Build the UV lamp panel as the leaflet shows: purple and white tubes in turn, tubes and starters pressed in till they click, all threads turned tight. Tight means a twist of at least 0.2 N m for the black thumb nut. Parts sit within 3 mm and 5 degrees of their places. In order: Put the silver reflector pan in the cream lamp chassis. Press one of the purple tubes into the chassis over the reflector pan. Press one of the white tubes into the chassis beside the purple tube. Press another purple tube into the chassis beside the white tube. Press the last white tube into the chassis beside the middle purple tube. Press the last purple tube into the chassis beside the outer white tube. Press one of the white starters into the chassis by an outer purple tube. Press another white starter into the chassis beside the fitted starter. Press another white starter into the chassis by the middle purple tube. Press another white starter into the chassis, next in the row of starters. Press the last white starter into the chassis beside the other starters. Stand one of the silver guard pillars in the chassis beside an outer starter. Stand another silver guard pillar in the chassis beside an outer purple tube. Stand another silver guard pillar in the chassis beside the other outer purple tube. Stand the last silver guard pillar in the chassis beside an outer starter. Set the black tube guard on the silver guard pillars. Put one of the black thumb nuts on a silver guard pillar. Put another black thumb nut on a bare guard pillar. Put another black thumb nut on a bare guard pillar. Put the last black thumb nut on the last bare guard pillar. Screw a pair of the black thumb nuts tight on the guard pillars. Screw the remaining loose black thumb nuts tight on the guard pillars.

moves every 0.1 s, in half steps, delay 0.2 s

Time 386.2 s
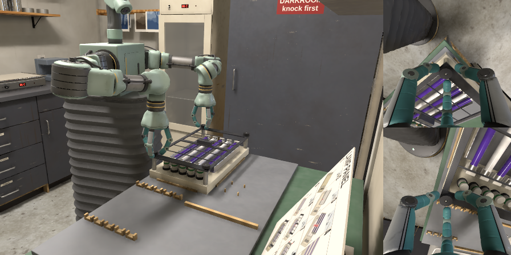C518 R468602495496600498576502435036t500474647i522513646m477513647e420532448 L515602576500600500568500573036t500526647i522487647m477487646e525540646

Le498424491
Le495422484
Rt500506500i497498501m505497500 Lt500495500i495503500m504502500e493430485
hold
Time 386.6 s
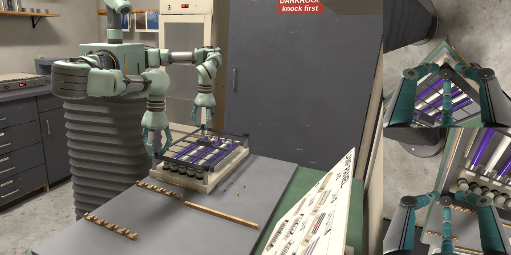C518 R468601494496600498576502435035t500475647i522513646m477513647e420533448 L515602576500600500568500573036t500526647i522487647m477487646e524527644

Rt500506500i496497500m505497500 L498498504t500495500i495503500m504502500
R500498503500502500500t500500499i495497500m505497500 L498498504500502500500t500495500i500501499m504502500
R500498503500504500500i495497500m505497500 L500498503500504500500t500495500m504502500
R501498502500508500500i495497500m505497500 L500498503500508500500t500495500m504502500
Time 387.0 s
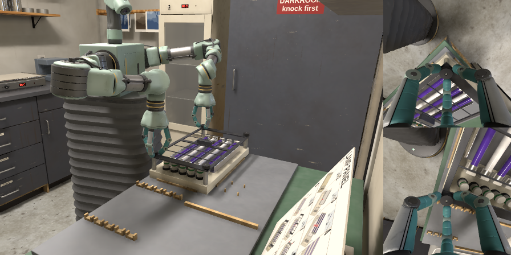C518 R468601495496600499576502435026t500478648i518511647m483510647e420533448 L515601576500600500568500573027t500520647i519488647m481489646e524522643

R498498501500512500500i499500500m506497500 L498498501500512500500t500495500m504503500
R497498503500518500500t500510496i489494494m512494493 L497498503500518500500t500498499i497503499m502502499
R497498503500528500500t500522490i476487484m525486482 L497498503500528500500t500486492i481511490m517510489
R497498503498542501500t500530484i466481473m533481471 L497498503500544500500t500478486i471517481m527515480
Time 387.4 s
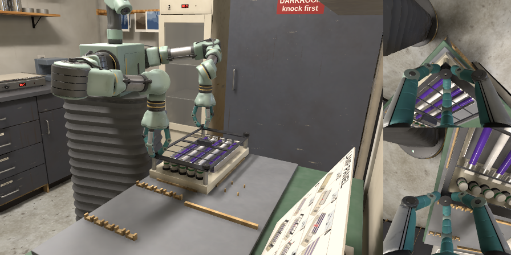C518 R468601494496600499571502430022t500477647i516509647m486508648e420533448 L515601576500600500573500569024t500517647i520488647m483490647e524521643

R500496503498556501500t500523488i473485480m526483479 L498498501499558498500t500478487i473516482m527515481
R500496503499564498500i474486482m524483481 L498496501499566498500t500478487i474517482m528514480
R500494503499568498500i472486480m523480480 L498496501499568498500t500475485i472519480m532515477
R500494503499568498500t500525486i468486477m526477476e497502500 L498496501500568500500t500473482i471523476m536515473
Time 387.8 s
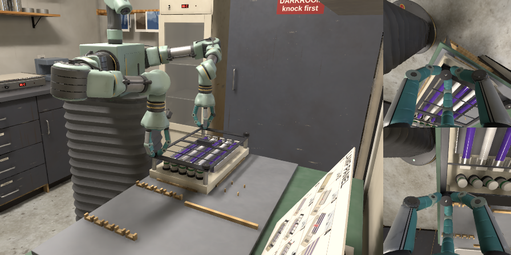C518 R468602494495600500547502412018t500480646i516506646m490511646e419534448 L515602576500600500590500543020t500515646i515487645m483494646e523520642

R503494503500564500500t500528483i464486473m527474473 L498496501500562500500t500472481i471526474m537513472
R503494503499550498500t500529482i461487471m525472472 L498494504500548500500m537510473
R498496504500492500500i460489471m523470473 L498498504500492500500t500473482i473530474m537507474
Ri459491471m521469473 Li475531474
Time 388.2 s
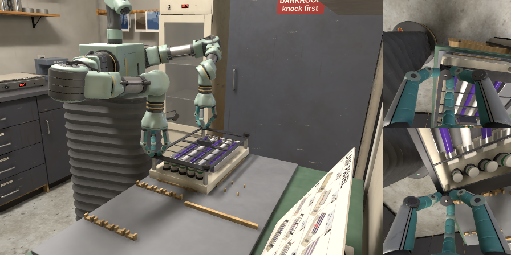C518 R467602494495600502509502400019t500480646i518502645m495513644e418535448 L515602576501600500600499504018t500514645i511483644m484500644e523518642

R500496503t501529482m521468473 Li476533474m538505473
hold
Rt501529482i460490471m522467472 Lt499473482i474532473m538505473
hold
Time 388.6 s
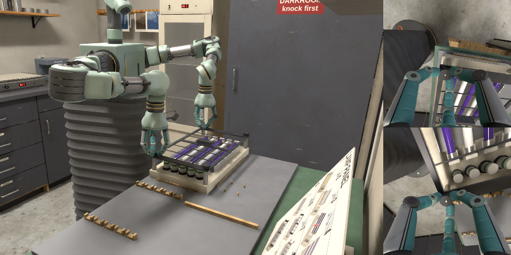C518 R468602494495600501522503403018t500480646i517504645m493512645e418534448 L515602576500600501599500517017t500514645i514485645m485498644e523519642

Rt501529482i460491471m521466472 Lt499473482i474533473m538504474e504522505
Le506542508
Rt501529482i459492471m521465471 Lt499473483i475534473m539503474e508558516
Rt501530482i459493471 Lt499473482e507560515
R498496504500516500500t501530482m521464471 L497498505499514498500t499473482i475535472m539502474
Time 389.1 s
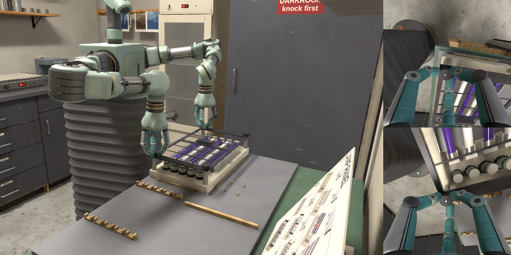C518 R468602494495600501523503403018t500480646i517504645m493512645e419534448 L515602576500600501598500517017t500514645i514485645m485497645e524524643

R498496504500530500500t502530482m520464471 L498498507500528500500t499473482
R498496504499530498500t502529482i459493472m520463470 L498498507500536500500t499473482i475536472m539501474
R498496504497520500500t502530482i459494472m520462470 L499498506500532500500t499473482
R498496504500496500500t502530482 L498498504500496500500t498473482i476538471m539499474
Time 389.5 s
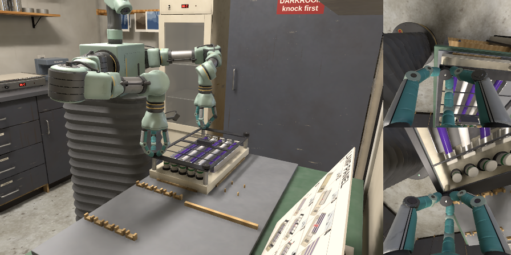C518 R468602494495600502511503401018t500480646i517505645m493512645e418535448 L515602576500600500600500506017t500514645i514485645m485497644e525528644

Rt502530482i459495472m519461470 Lt498474482i477539471m540498474
Rt502530482 Lt498474483
Rt502530482m519461469 Lt498474483i477539471m540498475
Rt502530482 Lt498474482i477540470m540497474
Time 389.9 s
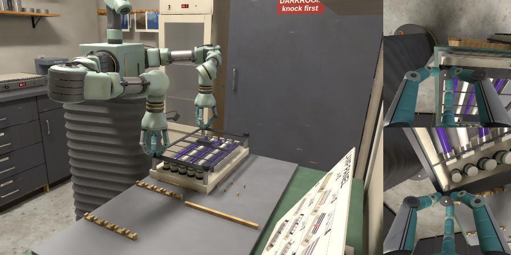C518 R468602494495600502514503401018t500480646i515507645m492512645e418535448 L515602576500600500600500508017t500513645i515485645m485497644e525528644

Rt502523487i468491479m522469474 Lt499480488i479533477m533499481
Rt501508496i489497495m507488494 L497496505t500493497i490511495m511501495
R498494504t500499500i501500500m500501500 Lt500501500i500499500m499500500
Rt500498500i501501500m498501500 L498494504t500502500i502499500m498499500
R498492504t500497500i502502500m497501500 L498492504t500503499i504499500m499497500
R497480503t500496500i502503500m496500500 L497480503t500503500i505500500m499496500
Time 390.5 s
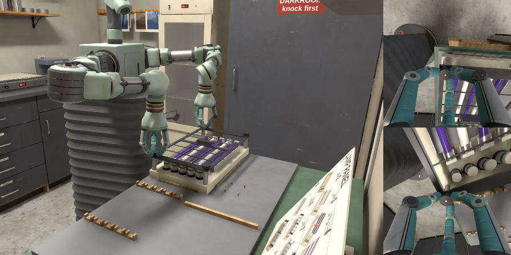C518 R468601495495600502514503401023t500478646i518508646m491514646e418535448 L515602576500600501600500508022t500516645i515483645m482498645e525528644

R496466501t500488500i511508500m482506500 L497466505t500514501i513497501m490489501
R490446498t500491500m480506500 L496444511t500514502i511499501m487487501
R484430493m485503500 L496428521t500512501i508500501m490490501
R469424484m493499500 L492422538m496495500
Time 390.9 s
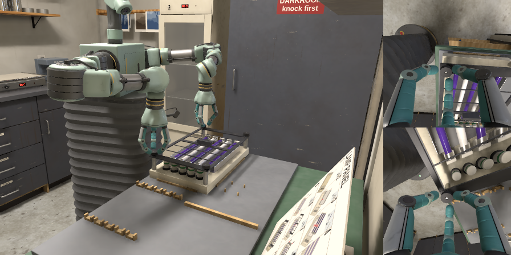C518 R467597494495600502513503401043t500468646i525514646m478518646e417533447 L515597577500600501600500507041t500527646i525482646m475489646e524525645

R457428476m499498501 L490428554t500503500i501501500m500499500
R450444474t500500501 L488444561
R450460474 L488462561
R460476479 L490478552
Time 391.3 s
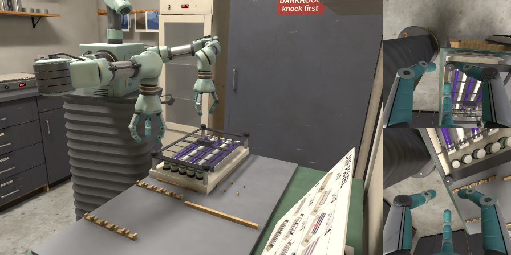C518 R460584490495600502513503401050t500467646i529516646m472517647e407530447 L513584586500600500600500507050t500533646i528483647m471484646e522517654

R470486483 L493486539
R482492491 L496492524
hold
hold
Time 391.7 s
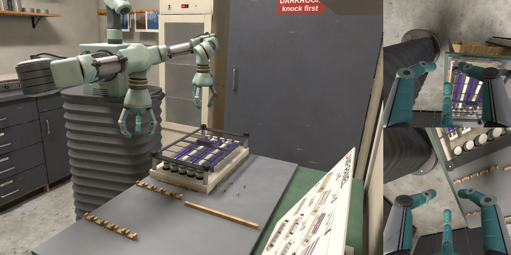C518 R455582487495600502513503401050t500467647i529516646m472517647e399531447 L512582592500600500600500507050t500533646i528483646m471484646e521515661

hold
hold
hold
hold
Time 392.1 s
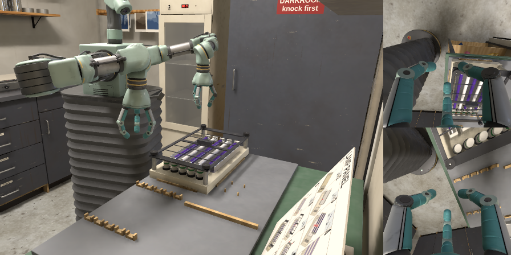C518 R455582486495600502513503401050t500467647i529516646m472517647e399531447 L513582592500600501600500507050t500533646i528483646m471484646e521515661

hold
hold
hold
hold
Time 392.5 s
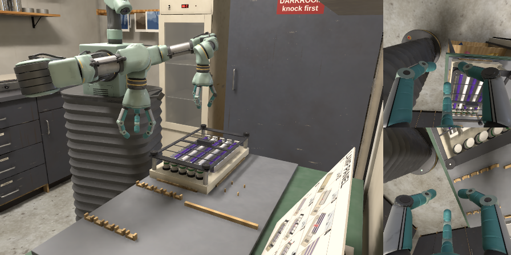C518 R455582487495600502513503401050t500467647i529516646m472517647e399531447 L512582592500600501600500507050t500533646i528483646m471484646e521515661

done
